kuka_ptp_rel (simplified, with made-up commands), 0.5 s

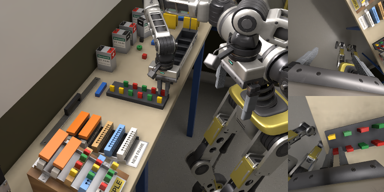R joints 86 55 -103 137 -103 81 34, 289 -173 897, 0 0 -100, 77 -64 0, 17. L joints -5 128 40 112 -42 100 -138, 298 272 1221, 0 0 -100, 0 -100 0, 110. Torso joints 419. Base. Camera 688 782 1735, -24 -73 -64, -95 32 0

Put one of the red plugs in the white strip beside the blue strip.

R: PTP_REL {A1 5.77, A2 -3.91, A3 6.34, A4 -2.64, A5 10.71, A6 4.79, A7 -0.01}
R: GRIP(0.0)
L: PTP_REL {A1 -0.10, A2 -0.04, A3 -0.07, A4 -0.09, A5 -0.10, A6 -0.01, A7 -0.13}
